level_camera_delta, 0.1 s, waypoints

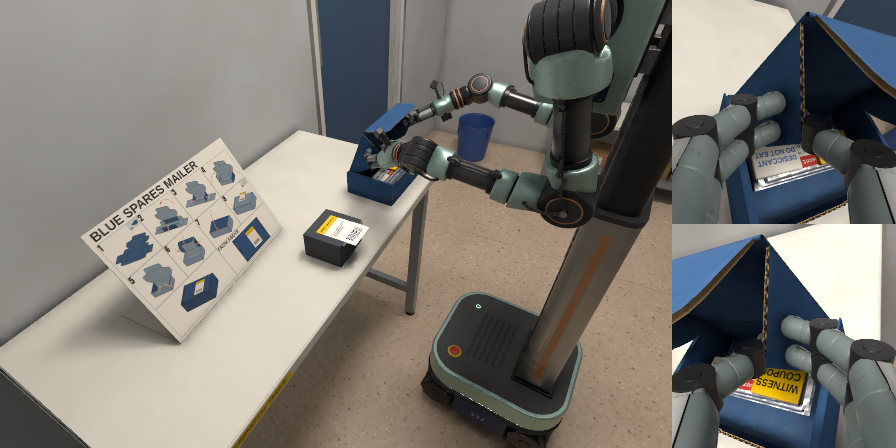R 193 589 1191, -90 43 6, 22 34 91, 1, tips 0 -11 146, 12 6 145, -12 8 146. L 75 588 1007, -40 42 82, 75 -36 55, 1, tips 0 10 146, 12 -7 146, -12 -10 146. Base. Camera 750, -4 64 76, 100 6 0

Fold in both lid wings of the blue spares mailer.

R500502497498498502499t500525485i500485493m500478490 L502503503503502499499t500475486i500516493m500521490 B500500500
